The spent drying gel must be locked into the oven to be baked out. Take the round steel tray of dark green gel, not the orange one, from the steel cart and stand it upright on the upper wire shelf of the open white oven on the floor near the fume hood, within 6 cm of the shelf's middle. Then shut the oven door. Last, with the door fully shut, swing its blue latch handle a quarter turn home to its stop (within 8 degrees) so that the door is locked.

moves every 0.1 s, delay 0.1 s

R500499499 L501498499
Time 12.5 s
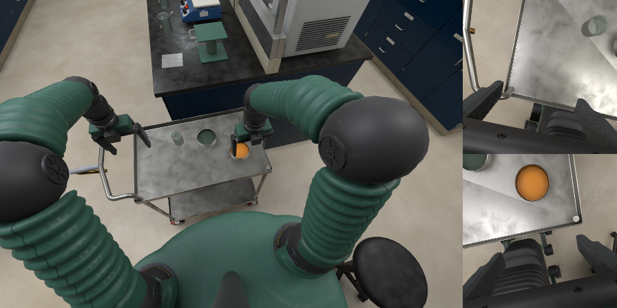C562 R517657337500600500597500526110e537543276 L410650335500600500597500526110e437552268 E485562

L501500500
L501504503501501500500
L503510507503502501500
L505517513506504502500
R501498499 L508524518508505502500
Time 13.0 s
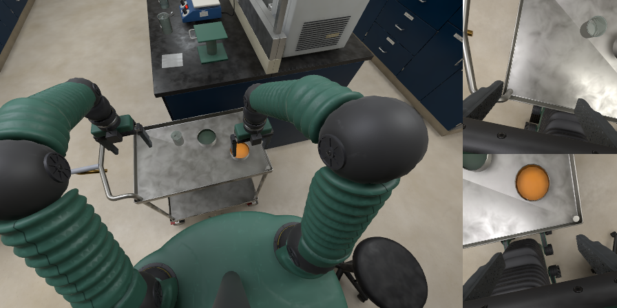C562 R517657337500600500597500526110e537544277 L410652337500600502597500525110e437553269 E485562

L511530523510506502500
L515535526511508502500
L520538528513509502500e495511514
L524538529516509502500e495512514
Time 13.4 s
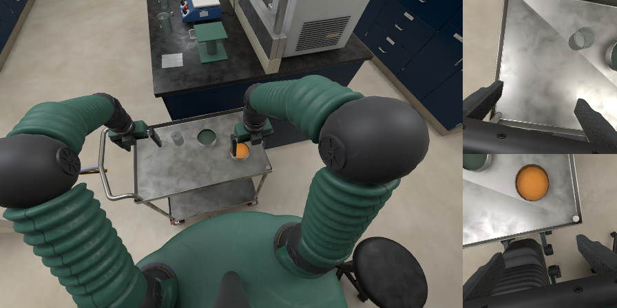C562 R517657337500600500597500526110e537543276 L414665347498599514599500516110e437556274 E485562

L529537528518509502500e496513514
L535535525518509502500
L539530522519509501500
L542525519520509500500
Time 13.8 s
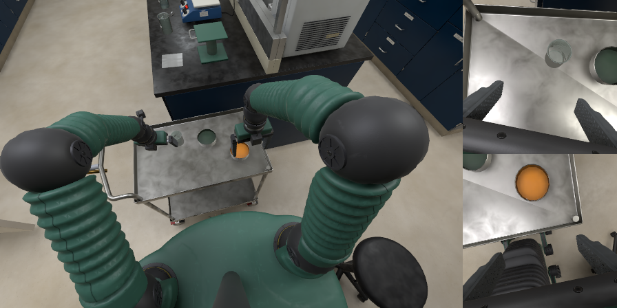C562 R518657337500600500597500526110e537543276 L426682359498593537600501503110e436562280 E485562

L543519514520508499500
L543512509520507499500
L542506504519506498500e495518513
L539501501518505498500e494518512
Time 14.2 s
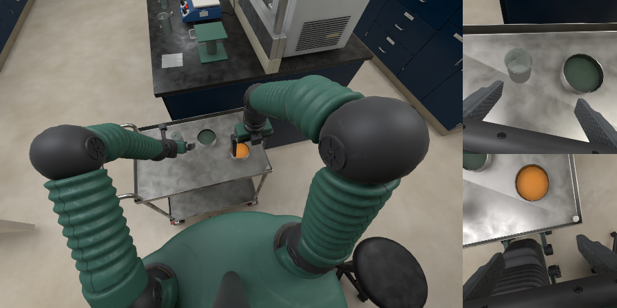C562 R517657337500600500597500526110e537543276 L443691365504579561600501492110e435568286 E485562

L534496498517503497500e495517511
L530492495515503497500e497515510
L525490494513502497500e497512508
L520491494511501498500e497512507
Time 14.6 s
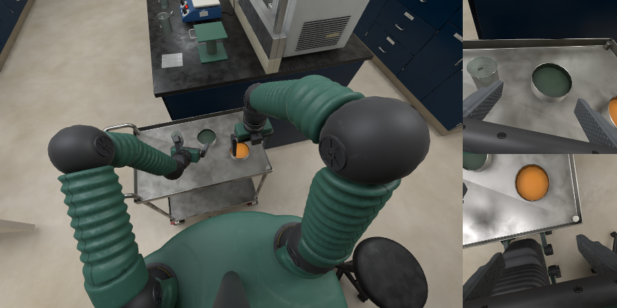C562 R517657337500600500597500526110e537543276 L457691365509565576599501487110e434575291 E485562

L515492495508500498500e498510506
L509493496506500499500e498506504
L505495497
hold
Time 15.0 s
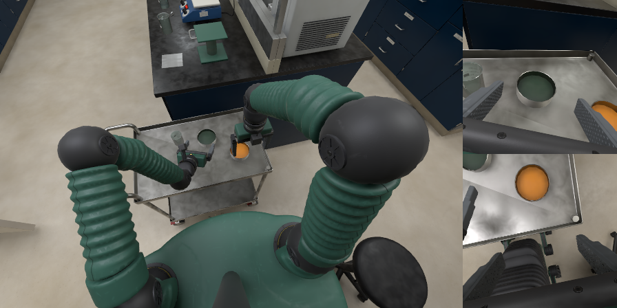C562 R517657337500600500597500526110e537543276 L465688363512553584599500486110e433579293 E485562

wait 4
L500498499
hold
L500498498
hold
hold
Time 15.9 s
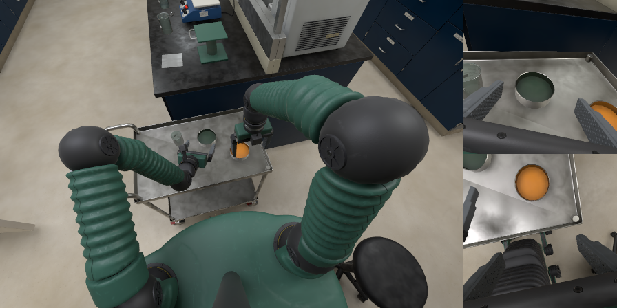C562 R517657337500600500597500526110e537543276 L465688363512552585599500486110e433578293 E485562

L500505505
L500513511
L501520516
L502524519
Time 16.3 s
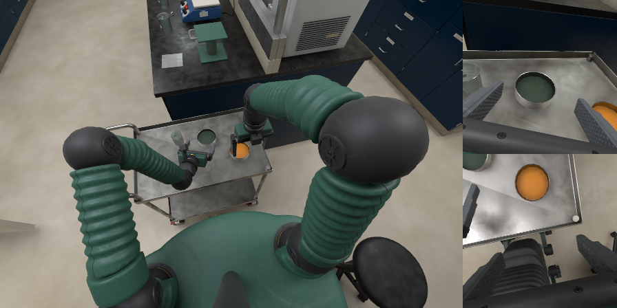C562 R517657337500600500597500526110e537543277 L465689364512552585599500486110e433581295 E485562

L502526521
L501526521
L501526520501501499500
L502525520
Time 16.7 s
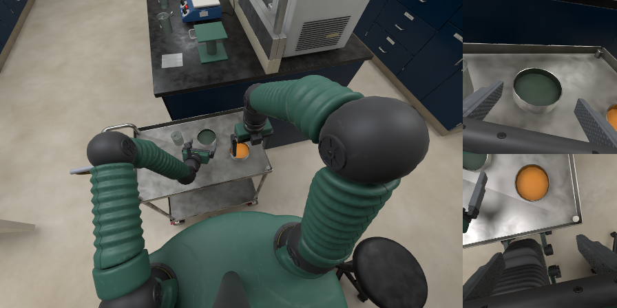C562 R517657337500600500597500526110e537543276 L466702374512552585599500486110e434593300 E485562

R500499499 L502520520500500500500
L502513519
L502508518
L503505518
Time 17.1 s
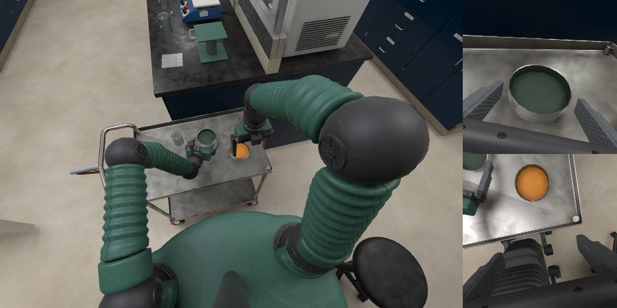C562 R517657337500600500597500526110e537543276 L467711383513551585599500485110e436604303 E485562

L502502517
L502501514
L501500507
hold
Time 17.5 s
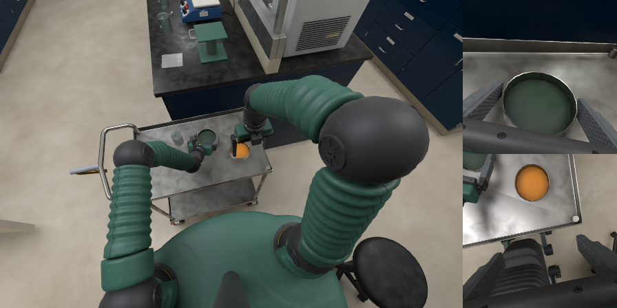C562 R517657337500600500597500526110e537543276 L467713390513551585599500485110e438608304 E485562

L500498499
L500498499500500500472
hold
hold
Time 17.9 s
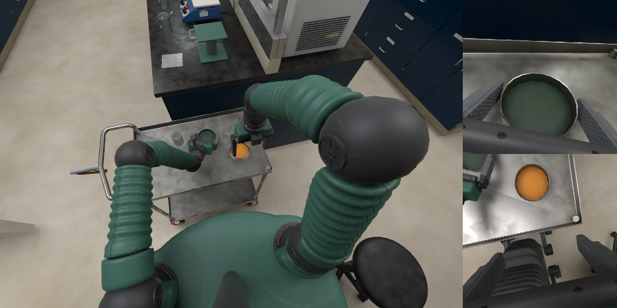C562 R517657337500600500597500526110e537543276 L468713391513551585599500485103e438609304 E485562

hold
hold
hold
L500489497
L500477496
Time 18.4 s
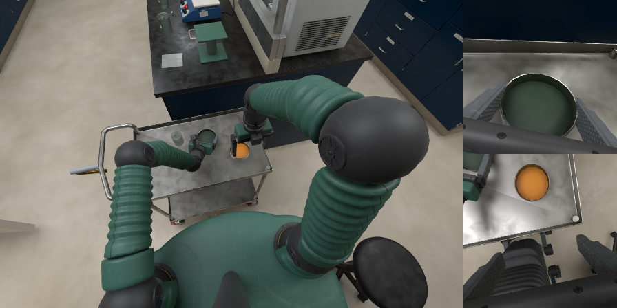C562 R517657337500600500597500526110e537543276 L468713391513552585599500485095e438608304 E485562

L499465495
L498459492
L494458488
L488461484500499500500
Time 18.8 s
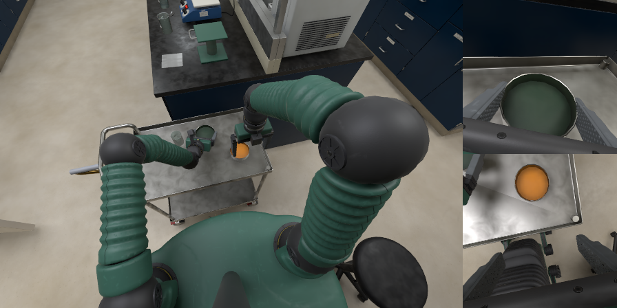C562 R517657337500600500597500526110e537543276 L467699388513552585599500485095e437596301 E485562

L477468476500495500500
L467475469501491500500e488473484
L461482465501489500500e485479485
L459486463500489500500e486482485
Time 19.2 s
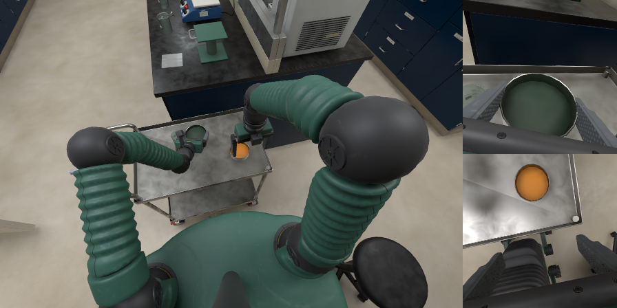C562 R517657337500600500597500526110e537543276 L456687378505551586600500494095e433582295 E485562

L458489463500489500500e487483485
L458490463500489500500
L458489462501490500500
L458488462501490500500
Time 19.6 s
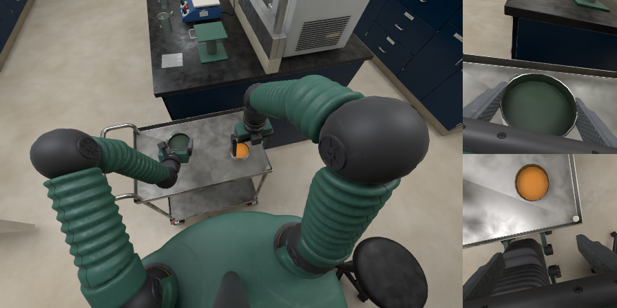C562 R517657337500600500597500526110e537543276 L439683362492552585600500509095e428574288 E485562

L460489464500490500500
L463490467500490500500
L472492474500492500500
L481495482500495500500
